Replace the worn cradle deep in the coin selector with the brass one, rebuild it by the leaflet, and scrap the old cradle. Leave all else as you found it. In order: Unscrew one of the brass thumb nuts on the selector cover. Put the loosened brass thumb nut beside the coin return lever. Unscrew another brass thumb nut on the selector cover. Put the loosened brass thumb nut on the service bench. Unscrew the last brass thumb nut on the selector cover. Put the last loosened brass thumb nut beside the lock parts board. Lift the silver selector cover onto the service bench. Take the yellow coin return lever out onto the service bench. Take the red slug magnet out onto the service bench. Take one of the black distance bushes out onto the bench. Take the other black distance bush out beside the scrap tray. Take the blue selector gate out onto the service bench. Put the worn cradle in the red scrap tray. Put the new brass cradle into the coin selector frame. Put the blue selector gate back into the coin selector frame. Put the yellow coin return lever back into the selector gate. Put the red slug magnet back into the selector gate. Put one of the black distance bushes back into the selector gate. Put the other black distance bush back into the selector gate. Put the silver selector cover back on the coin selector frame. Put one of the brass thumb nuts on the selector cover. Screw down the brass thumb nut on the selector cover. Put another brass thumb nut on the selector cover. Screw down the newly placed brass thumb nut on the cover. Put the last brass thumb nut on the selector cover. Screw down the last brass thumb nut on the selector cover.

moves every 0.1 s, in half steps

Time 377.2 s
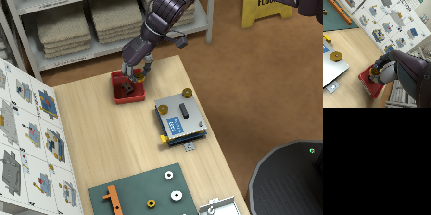C554 R477748454501600500413500451017t512524604i520555605m505554605r491536547l482535542e534716521

R483504385500490503500e458488413
R483506385499490501500e461500406
R483508388500492500500t502515495i499489496
R486524396499492501500
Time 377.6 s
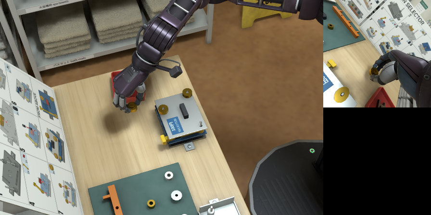C554 R473750431500600500416500446017t512524604i520555605m505553605r491536547l482535542e526715502

R489542414500492503500
R493562445
R497572473
R501566493
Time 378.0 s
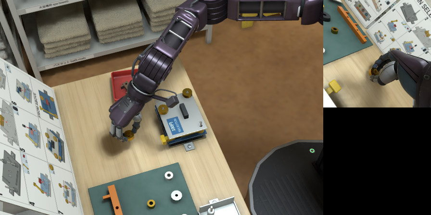C554 R471761418500600500418500443017t512523604i520554605m505553605r491536547l482535542e524720491

R501548499
R503528500
R503518500
R503508500
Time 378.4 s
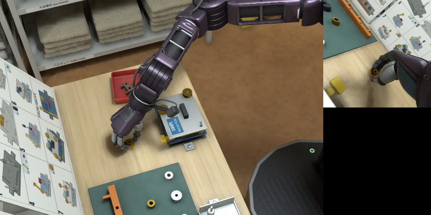C554 R471768418499600500418499443017t512523604i520554605m505553605r491536547l482535542e525724490

Rt502517495i498491497m500494497
hold
hold
hold
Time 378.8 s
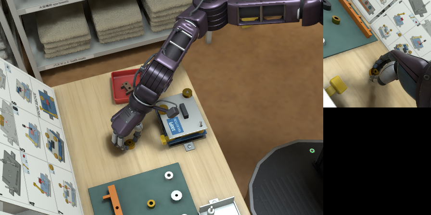C554 R471769418499600500418499443017t512523604i519554605m505553605r491536547l482535542e525725490

hold
hold
R504498498
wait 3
Rt501509498i499495499m500497499
Rt501500500i500499500m500499500
Rt500498500i500502500m500502500
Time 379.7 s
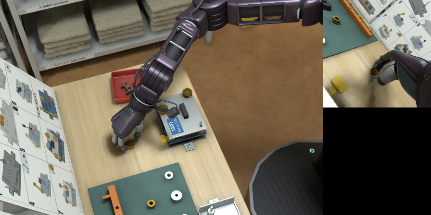C554 R472769418499600500418499443019t513522605i519555605m505553605r491536547l482535542e525725491

Rt500496500i500504500m500504500
Rt500491500i500511500m500512500r500500501l500499501
Rt500490500i500510500m500512500r500498505l500498504
Rt500494500r500499503l500499503
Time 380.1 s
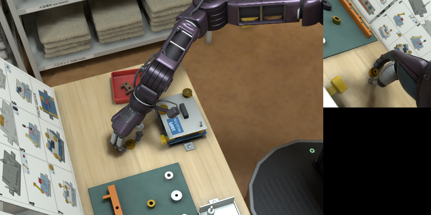C554 R472769418499600500418499443037t513514605i519564605m505564605r491536549l482534544e525725490

Rm500503500r500499505l501498503
Rr500499504l501499504
hold
R501492499501500501500r500500502
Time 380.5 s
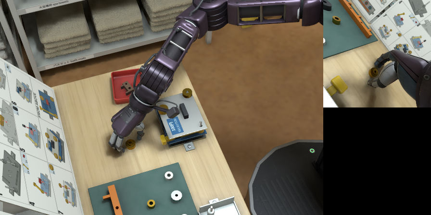C554 R472769418499600500418499443042t512512605i519566605m505567605r492534554l482532549e525725490

R501478499506498503500r500500501
R504472496516498512500l500500501
R507480493531496523500e494468473
R508490491541496529500
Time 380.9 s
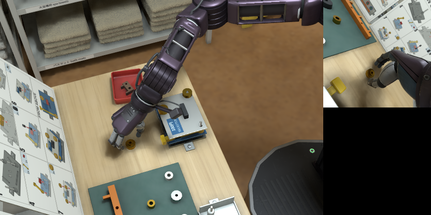C554 R472765418492599510419499442042t512512605i519566605m505567605r492534555l482532550e524721488

R507494493544496532500
R507496493541496532500
R507496493535496527500e500474462
R505498494526498519500e500472467
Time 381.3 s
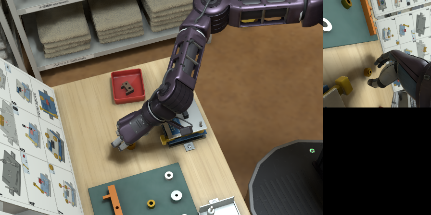C554 R472764418474590534420499439042t512512605i519566605m505567605r492534555l482532550e524717480

R503498497516498512500
R503500497509498505500
hold
R503498500501500501500
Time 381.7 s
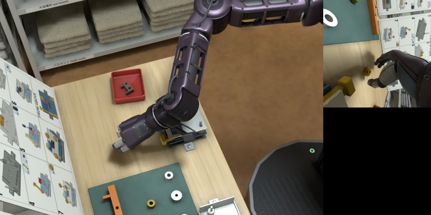C554 R472764418467584543421500438042t512512605i519566605m505567605r492534555l482532550e524714477

Re501490496
hold
R501498499
hold
Rt500498500i500504501m500496499
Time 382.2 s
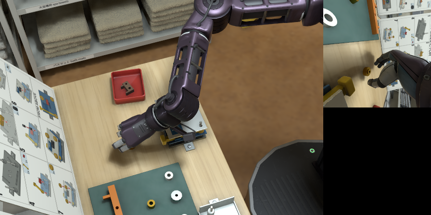C554 R472764418467584543421500438042t512512605i519566605m505567605r492534555l482532550e524714477

Rt500491501i498511502m499483490
Rt500483500i495518500m499472474
Rt500481498i494517497m500476466
Rm501488472
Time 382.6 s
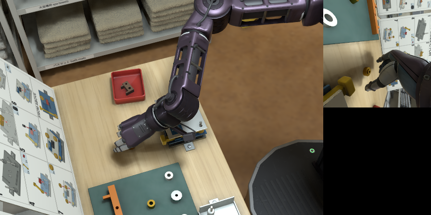C554 R472764418467584543421500438052t512497605i515584606m504539580r492534555l482532550e524714477

Rt500493498m501499485
Rm501500493
Rm500500496
hold
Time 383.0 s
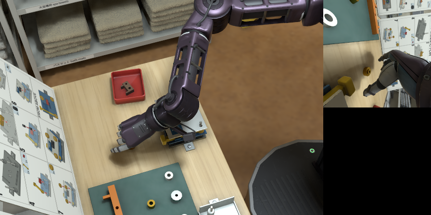C554 R472764418467584543421500438060t512490603i513588603m505537564r492534555l482532550e524714477

hold
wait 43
Rt500511502i499489502
Rt500517502i499482502
Rt500516501i500484501
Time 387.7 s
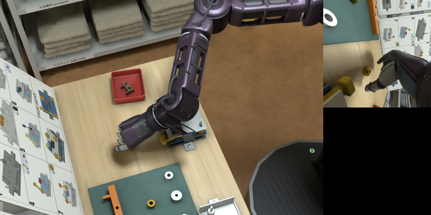C554 R472764418467584543421500438041t512502605i512575605m505537563r492534555l482532550e524714477

Rt500511500i500488500
Rt500511500i500495500
Rt500506500i500495500
Rt500504500i500496500
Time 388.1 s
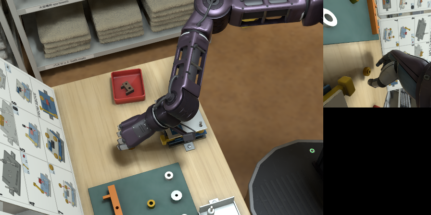C554 R472764418467584543421500438026t512513605i512566605m505537563r492534555l482532550e524714477

Rt500500499i500498500
Rt501506499i501493499m500500499r500500499l500501499
Rt500499500i500499500m500499500r500500501l500501500
Rt501506499i501493499m500500499r500500499
R503504500t500499500i500502500m500500501r500500501
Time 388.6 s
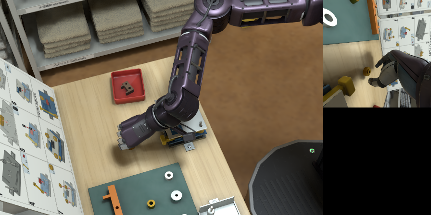C554 R472764418467584543421500438021t513516604i513561605m505536562r492534555l482533550e524714477

R503510500
R503514500m500500501
R501514499
R501512499
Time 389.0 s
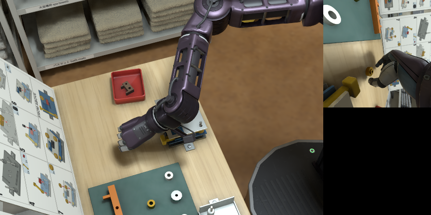C554 R472766418467584543421500438022t513515604i513563605m505536563r492534556l482533550e524715477

R503512500
R503512500
R503510500e498498496
Re500494494
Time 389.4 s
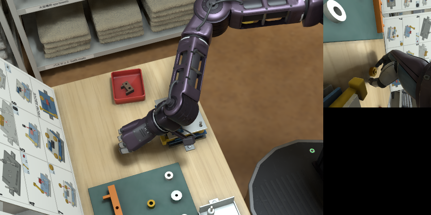C554 R472769418467584543421500438022t513515604i513563605m505536563r492534556l482533550e524716477

R503500497
hold
hold
hold
Rt500505500i500496500
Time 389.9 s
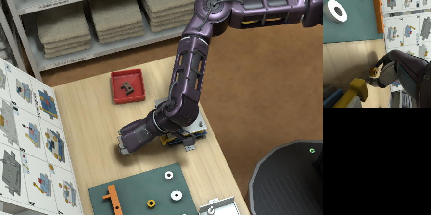C554 R472769418467584543421500438022t513515604i513563605m505536563r492534556l482533550e524716477

hold
hold
Rt500504500i500496500
hold
Rt500503500i500496500
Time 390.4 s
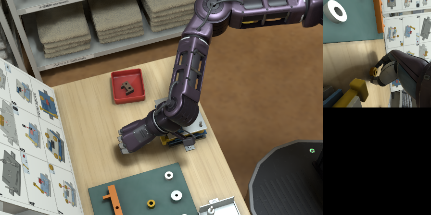C554 R472769418467584543421500438014t512521604i513559605m505536563r492534556l482533550e524716477

Rt500503500i500496500
Rt500503500i500496500
Rt500499500i500498500
Rt501503499i501496499m500500499r500500499
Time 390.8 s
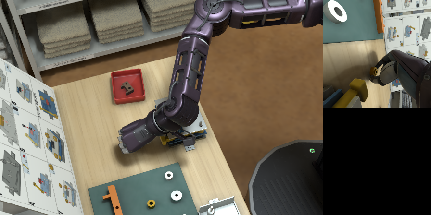C554 R472769418467584543421500438012t512522604i513557605m505536563r492534556l482533550e524716477

Rt501508498i501492498m500500497r500500498l501500498
Rt501512497i501489497r500500497
Rt501509498i501491498m500500497l501500498
Rt500505499i501495499m500500497r500500498l500500498
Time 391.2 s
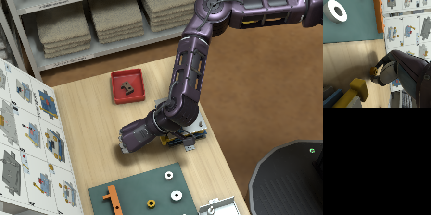C554 R472769418467584543421500438010t513523604i513556605m505537560r492534553l482533548e524716477

R503498500t500504499i501496499r500500498l500500498
Rm500500497r500500498l500500498
R503496500r500501498
R501484499499500499500
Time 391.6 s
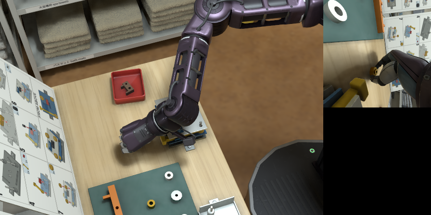C554 R472769418467584543421500438011t513523604i513556605m505537556r492534551l482534546e524716477

R501472499496500496500
R501474501481502485500
R499486504465502473500
R496494507453504465500
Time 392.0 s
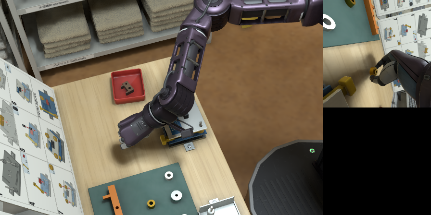C554 R472765418475591532421500439011t513523604i513556605m505537556r492535550l482533545e524715481

R495496509449504464500i500495499
R496496507447502463500l500501500
R495498509446502462500
R496500510447502460500t500505499i501494499
